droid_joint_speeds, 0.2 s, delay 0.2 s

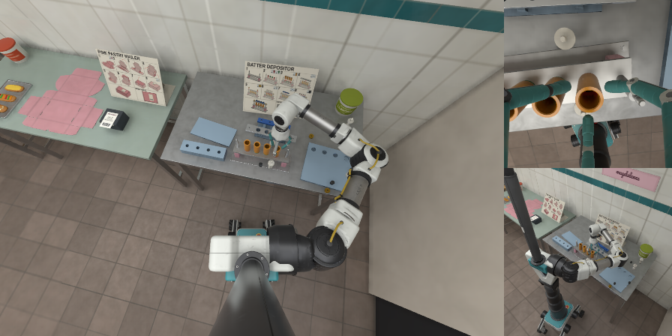R joints 78 41 -78 96 -99 96 12, 514 -137 156, 0 -2 -100, -76 -65 1, 49, tips 0 -31 200, 26 16 200, -26 15 199. Torso joints 446. Base. Head 0 69. Camera 38 -8 1095, 36 0 -93, 0 -100 0

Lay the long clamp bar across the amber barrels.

[0.08, -0.10, 0.06, -0.25, 0.03, 0.07, 0.33, 0.62, 0.000, -0.055, 0.000, 0.048, 0.026, 0.003, -0.049, 0.030, 0.005, 0.000, 0.000, 0.000, 0.00, 0.00, 0.00]
